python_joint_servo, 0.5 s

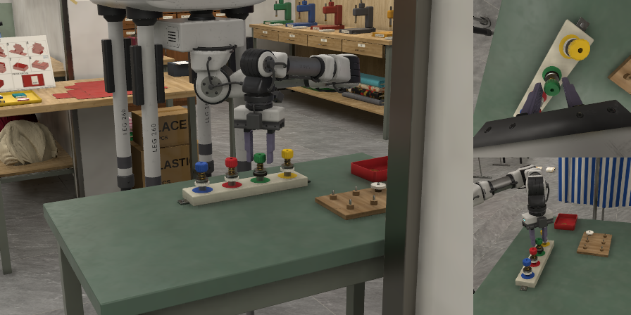R joints -52 94 75 127 78 99 154, 604 -73 81, 1 0 -100, 77 64 0, 39. Torso joints 575. Base. Camera 1895 -846 500, -84 46 -27, 49 87 -3
arm.servo_j([-0.915, 1.648, 1.316, 2.219, 1.358, 1.724, 2.682])
arm.gripper.move(0.039)
torso.move(0.575)
base.move(0.000, 0.000, 0.000)

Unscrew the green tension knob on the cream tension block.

arm.gripper.move(0.016)
